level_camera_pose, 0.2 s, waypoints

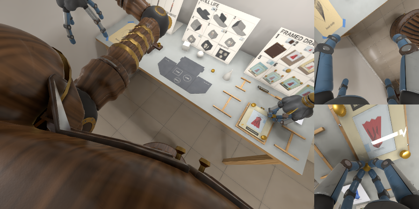R 689 707 262, -1 100 0, 27 0 96, 21, tips 0 -20 180, 21 -1 180, 0 21 179, -20 0 179. L -359 426 643, 0 100 0, 89 0 -45, 195, tips 0 110 179, 110 0 179, 0 -110 179, -110 0 179. Base. Camera 743, 0 90 43, 100 0 0
R672677316499600500527500596021t500500500i500500500m500500500r500500500 L410606411500600500589500455195t500500500i500500500m500500500r500500500 B500500500

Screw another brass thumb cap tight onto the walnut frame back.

R672677315500600500560500580007t500502498i497500499m500495499r506500499
